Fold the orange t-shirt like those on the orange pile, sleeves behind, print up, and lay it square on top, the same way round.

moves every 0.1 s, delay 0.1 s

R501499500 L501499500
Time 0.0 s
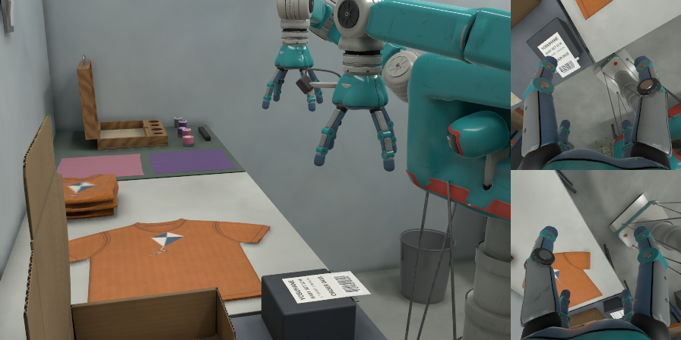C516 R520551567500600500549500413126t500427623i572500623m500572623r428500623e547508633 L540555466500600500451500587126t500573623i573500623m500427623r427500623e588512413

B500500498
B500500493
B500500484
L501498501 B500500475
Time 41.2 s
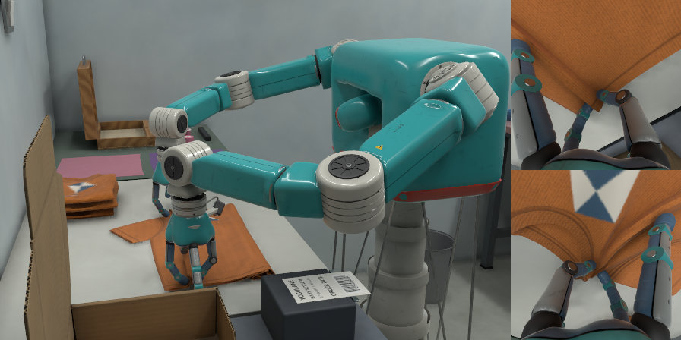C516 R449616562500600500403500476007t500492623i592500612m500512623r404500608e485553623 L470616478500600500597500524007t500510623i596500608m500490623r404500608e533563441

Rt500505500m500495500 Lt500496500m500505500
Rt500506499m500498499 Lt500495500m500505500
Rt500509495i503500497m500486493r501500501 Lt500495500m500506501
Rt500520486i501500499m500471480r505500504 Lt500491495i499500501m500512493r501500501
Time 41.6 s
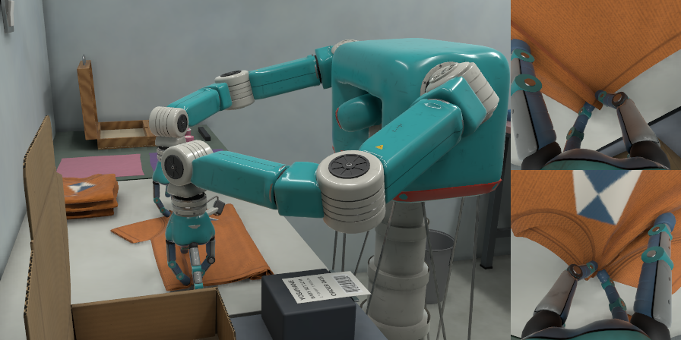C516 R449615562500600500403500476003t500495624i592500612m500511624r404500608e485553624 L470615478499600500597501524002t500508624i596500608m500492624r404500608e533562441

Rt500527477i498500501m500461465 Lt500479486i496500504m500528479r503500503
Rt500528476i496500503m500461464r505500504 Lt500469476i495500504m500539463r505500504
Ri496500503r505500504 Lt500469475i495500504m500540461r505500504
Ri498500502m500462465r505500504 Li495500504m500539462r505500504
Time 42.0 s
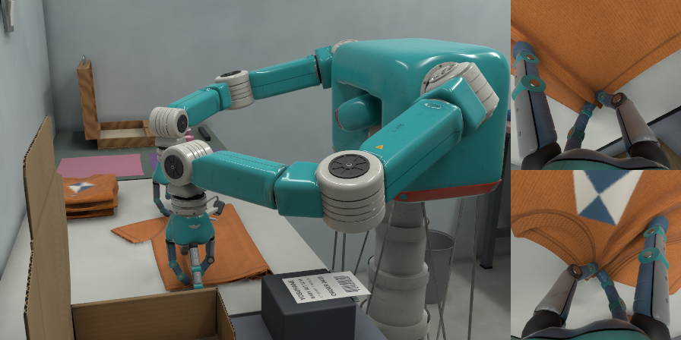C516 R449616562500600500403500476000t500496623i587500616m500509623r409500612e485553624 L470615478499600500597501524000t500507624i593500612m500493624r407500611e533562441

Rr506500504 Li495500504r505500504
Ri499500500r506500504 Li495500504r505500504
Rr506500504 Li494500504r506500504
Ri498500501r506500503 Lr506500504
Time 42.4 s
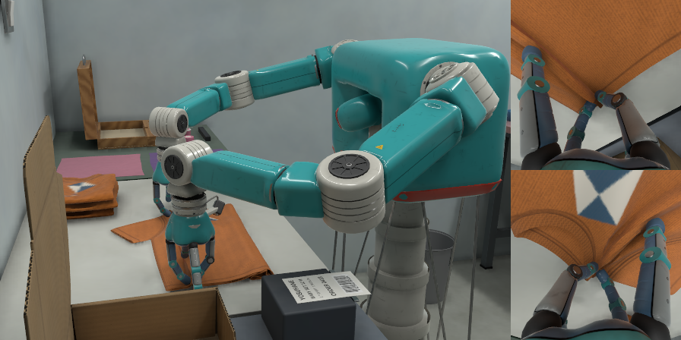C516 R449616562500600500403500476000t500496623i585500618m500509623r415500617e485553624 L470615478499600500597501524000t500507624i588500615m500493624r412500615e533562441

Ri495500503r505500503 Lr506500503
Ri494500503r504500502 Li495500503r506500503
Rr504500502 Li495500503r506500503
Lr506500503
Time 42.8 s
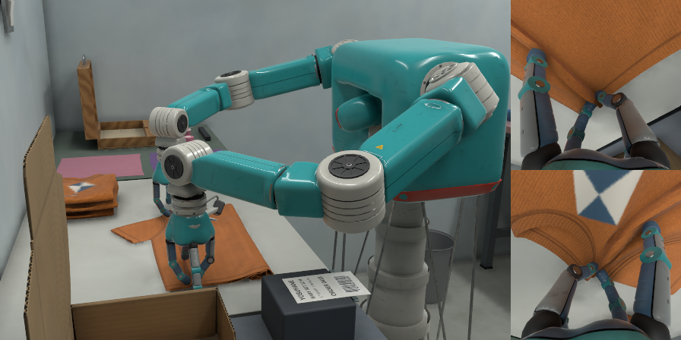C516 R449616562500600500403500476000t500496623i580500620m500509623r421500620e485553624 L470615478499600500597501524000t500507624i584500618m500494624r420500619e533562441

Ri497500501 Li496500502
Ri497500501r502500501
Li497500502
Li497500501
hold
Li499500500
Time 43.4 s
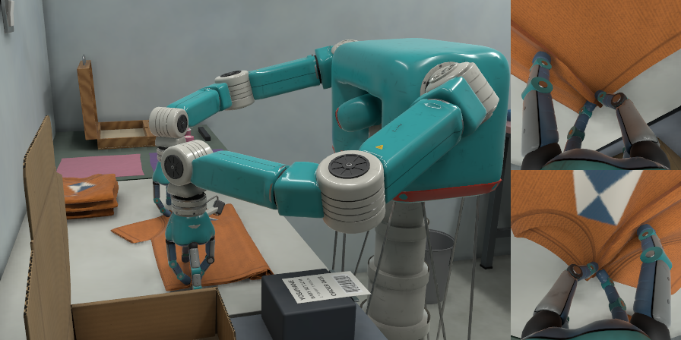C516 R449616562500600500403500476000t500496623i576500622m500509623r424500622e485553624 L470615478499600500597500524000t500507624i578500621m500494624r424500622e533562441

Li497500501
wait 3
R501498501 L502499500
R502494501 L502495500
R503491501 L503491500
R504488501e498491504 L503488501
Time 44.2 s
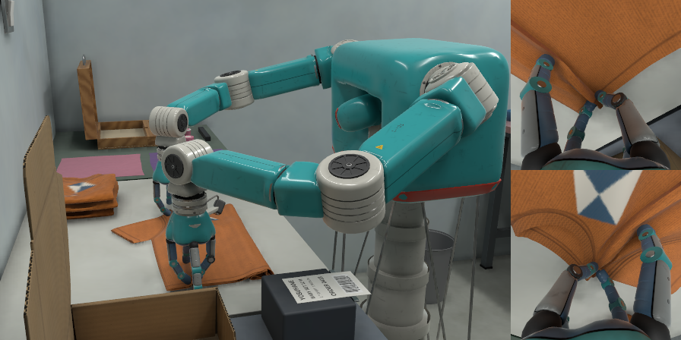C516 R449615562500600500403500476000t500496623i576500622m500509623r424500622e485553624 L471615478500600500597500524000t500507624i576500621m500494624r424500622e533562441

R504487501 L504487501
R504486501 L504487501
R505486502 L505487501
R506486502 L506486501
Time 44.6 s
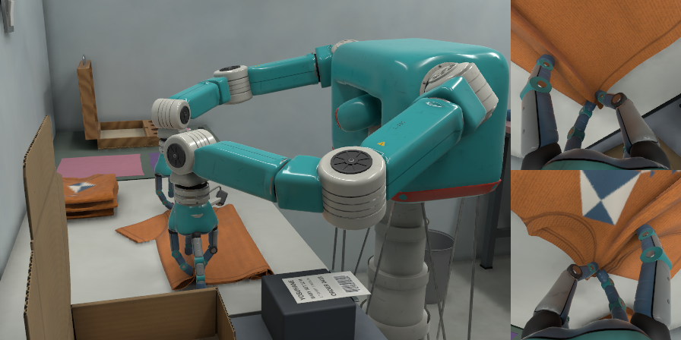C516 R451610562500600500403500476000t500496623i576500622m500509623r424500622e484549626 L472610478500600500597500524000t500507624i576500622m500494624r424500622e533560440

R508486502 L508485502
R509485502 L509485502
R509485503 L509485502e503499497
R510485503 L510485503
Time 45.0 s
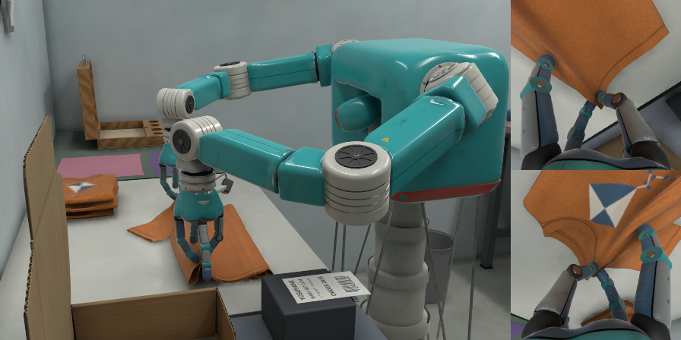C516 R453604563500600500403500476000t500496623i575500622m500509623r424500622e484547628 L475604479500600500597500524000t500507624i576500622m500494624r424500622e534558438

R511485504 L512485503
R512485504 L512485503e503489493
R514485504 L513485503e504485491
R514486504 L513485503e504487492
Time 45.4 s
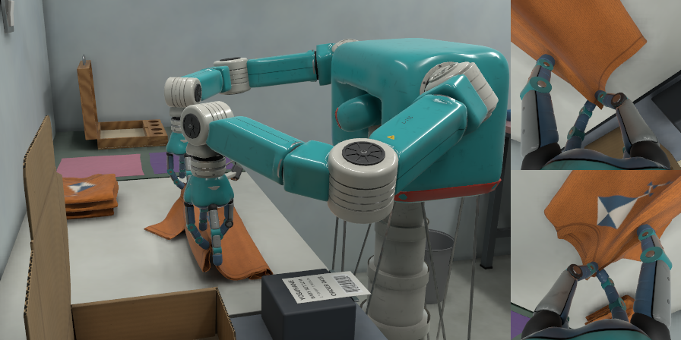C516 R458598564500600500403500476000t500496623i575500622m500509623r424500622e484544632 L480598480500600500597500524000t500507624i576500622m500494624r424500622e536556435

R513486504 L513486503e504491494
R513486504 L514487503e504489494
R514487504 L514487504e504485493
R514488504 L514488504e504487494
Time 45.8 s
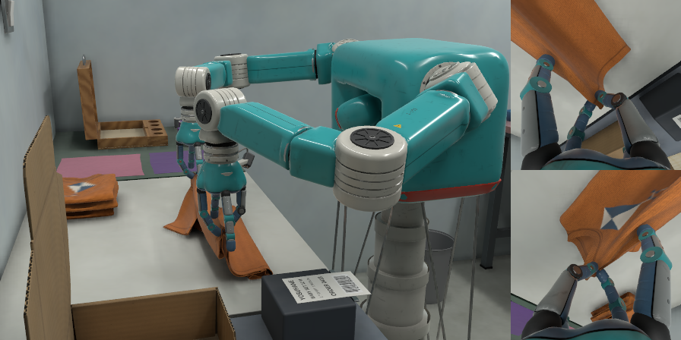C516 R464593566500600500403500476000t500496623i575500622m500509623r424500622e484541635 L485593481500600500597500524000t500507624i576500622m500494624r424500622e538550432

R513488504 L514488503
R514489504 L514488503
R514490504 L513489503
R513490504 L513490503
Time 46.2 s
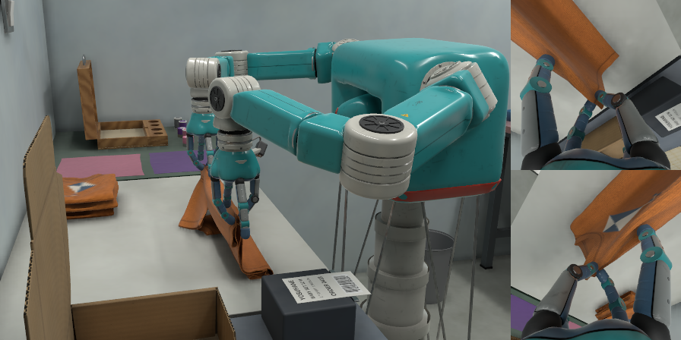C516 R469588567500600500403500476000t500496623i575500622m500509623r424500622e484539638 L491588483500600500597500524000t500507624i576500622m500494624r424500622e539546430

R513490504 L513491503
R514491503 L513491503e504492496
R513492503 L513492503e504489496
R512493504 L512493503e503488497
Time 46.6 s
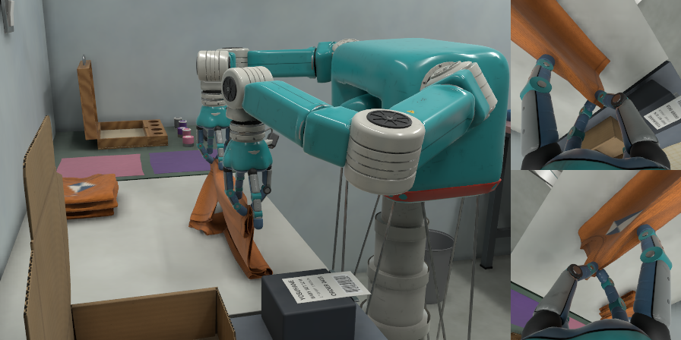C516 R475584568500600500403500476000t500496623i575500622m500509623r424500622e484538640 L496584484500600500597500524000t500507624i576500622m500494624r424500622e541543428

R511493503 L511493503e503492497
R510494503 L510494503e504496496
R509494502 L510494503
R508495502 L508495502
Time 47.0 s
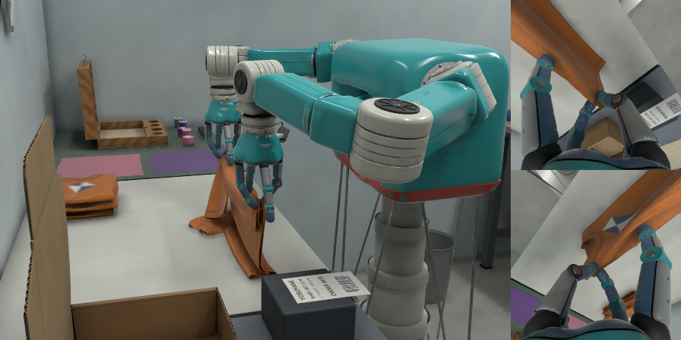C516 R480582570500600500403500476000t500496623i575500622m500509623r424500622e484537641 L501582485500600500597500524000t500507624i576500622m500494624r424500622e543540427

R505497502 L505497501
hold
hold
hold
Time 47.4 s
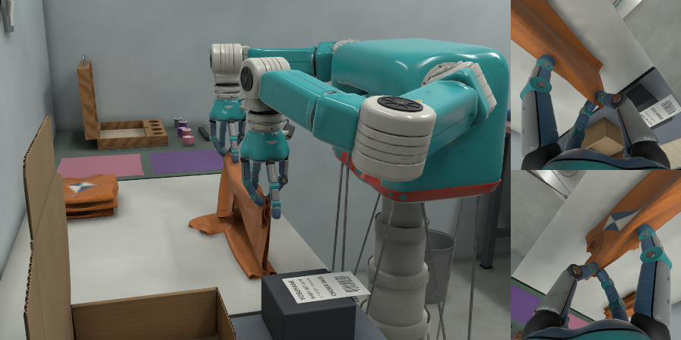C516 R482581570500600500403500476000t500496623i575500622m500509623r424500622e484536642 L503581486500600499597500524000t500507624i576500622m500494624r424500622e543539426

hold
hold
hold
hold
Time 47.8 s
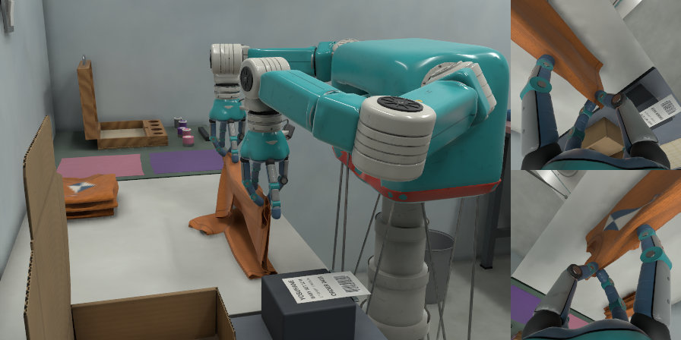C516 R482581570500600500403500476000t500496623i575500622m500509623r424500622e484536642 L503581486500600499597500524000t500507624i576500622m500494624r424500622e543539426

hold
hold
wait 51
R499500500 L499500499501500500500
R498503499501500499500 L497503499501500499500
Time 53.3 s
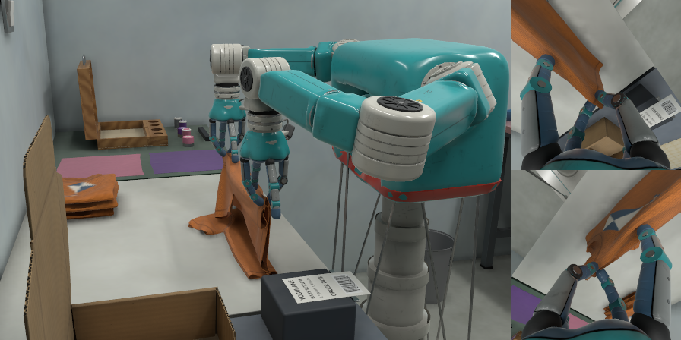C516 R481581570500600500403500476000t500496623i575500622m500509623r424500622e484536642 L503581486500600499597500524000t500507624i576500622m500494624r424500622e543539426

R497505499 L496504499
R496505499500500499500 L496505499
R495504499 L496505499500500499500
R495505498500500499500 L496505498
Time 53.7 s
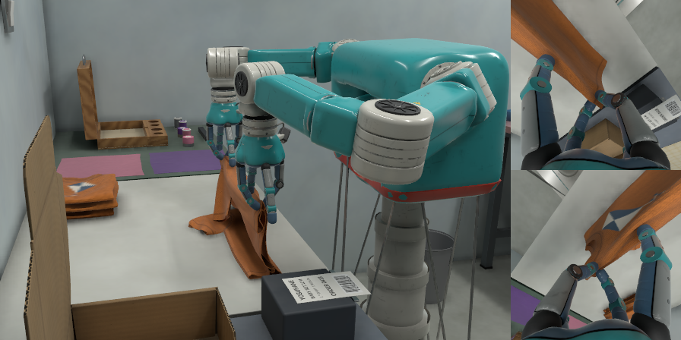C516 R480583570502600500403502476000t500496623i575500622m500509623r424500622e484538641 L501583485501600500597499524000t500507624i576500622m500494624r424500622e543540427

R495506498 L495506498500500499500
R495506498500500499500 L494507498500500499500
R493506499500500499500 L494507498500500499500
R493507499501500499500 L493507498500500499500
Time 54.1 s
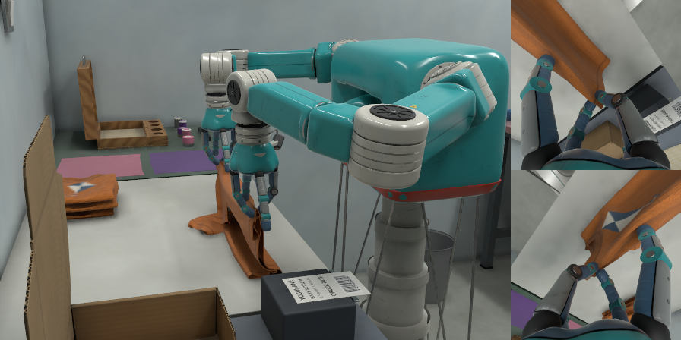C516 R477586569503600500403503476000t500496623i575500622m500509623r424500622e484539640 L499586485503600501597497524000t500507624i576500622m500494624r424500622e542542428

R493508498501500499500 L493507498500500499500
R492508498500500499500 L493507498501500499500
R492507498500500499500 L492508498501500499500
R492508498500500499500 L492508498500500499500
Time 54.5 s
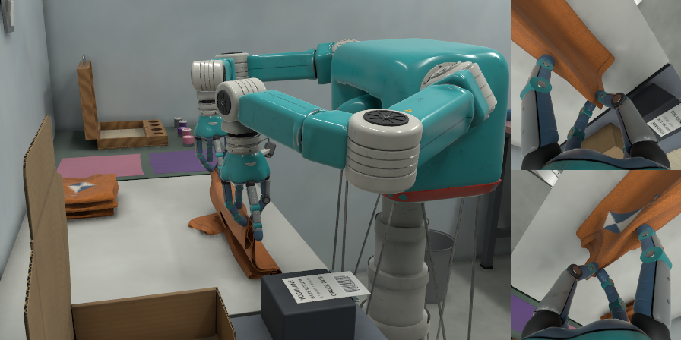C516 R474590568505600501403505476000t500496623i575500622m500509623r424500622e484542638 L495590484505600501597495524000t500507624i576500622m500494624r424500622e540544429

R492508497500500499500 L491508498500500499500
R491508497500500499500 L491508497500500499500
R491509498501500499500 L491509497500500498500
R491509498501500499500 L491509498
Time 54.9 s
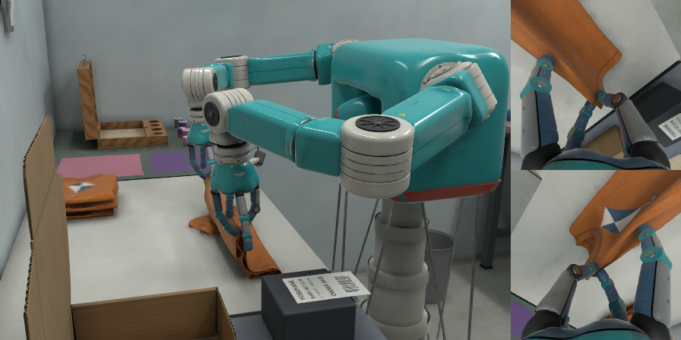C516 R470594567507600501403507476000t500496623i575500622m500509623r424500622e484544636 L491594483507600502597493524000t500507624i575500622m500494624r424500622e539546431

R490509497500500499500 L491508498500500499500
R490508497500500499500 L491508497501500499500
R490508498500500498500 L490509497501500499500
R490508497 L490509497500500499500
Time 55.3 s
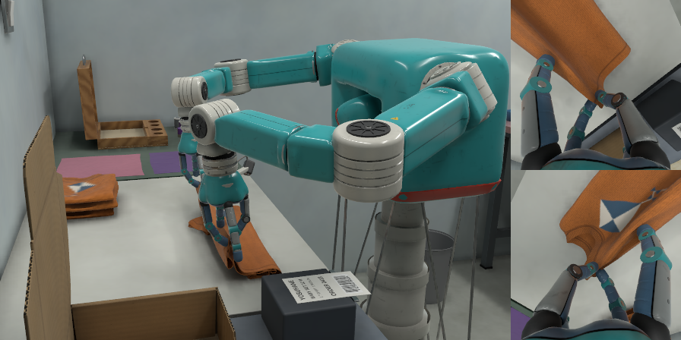C516 R465599566509600502403510476000t500496623i575500622m500509623r424500622e484546633 L487599482509600503597490524000t500508624i575500622m500494624r424500622e537548433

R490508497501500499500 L490508497500500499500
R490507497501500499500 L490507497500500499500
R490506497500500499500 L490506497500500498500
R490506498500500499500 L490506497
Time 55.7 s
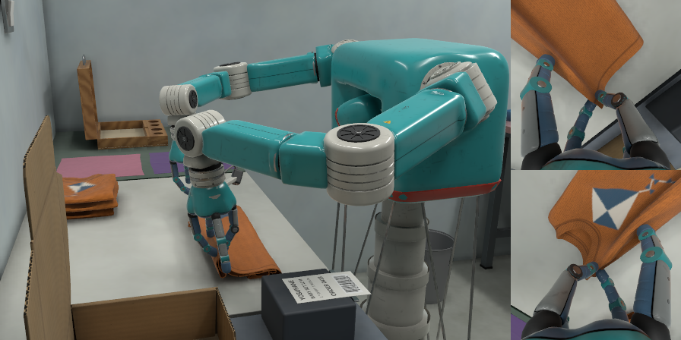C516 R460603565512599503404512476000t500496623i575500622m500509623r424500622e484548629 L482603480511599503596488524000t500508624i575500622m500494624r424500622e534550435

R490507498 L491506497500500499500
R490506497 L491506497
R490505497500500500500 L490505498
R490504498 L490504498500500500500
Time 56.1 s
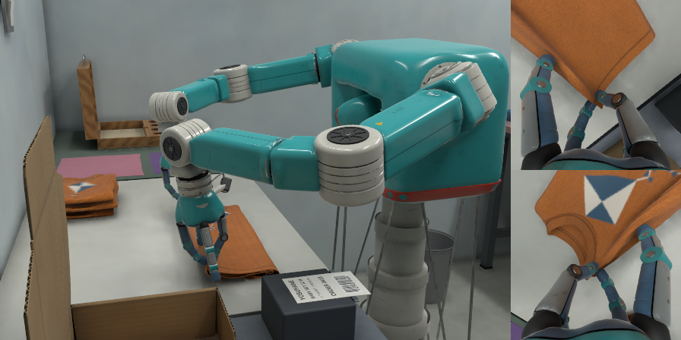C516 R456607564513599503404514476000t500496623i575500622m500509623r424500622e484549625 L477607479514599503596486524000t500508624i575500622m500494624r424500622e531552438

R491504498 L491504497
R491504498500500500500 L491504497
R491504497 L491504498
R491503498 L492503498
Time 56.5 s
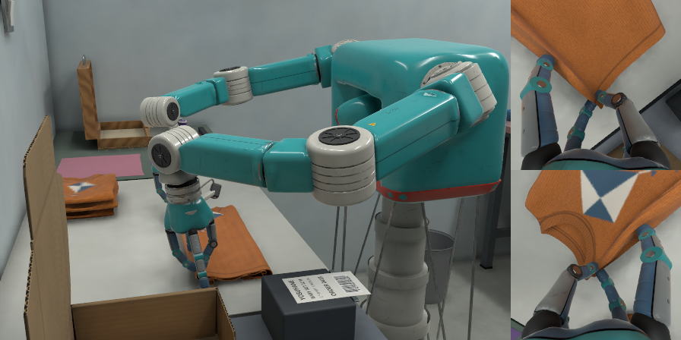C516 R451609563514599503404514476000t500496623i575500622m500509623r424500622e485550620 L473609478514599503596486524000t500508625i575500622m500494624r424500622e529552441

R492502498501500500500 L493502497
R493502498 L493502498500500500500
R493502498500500500500 L493502498
R493502499 L494502498
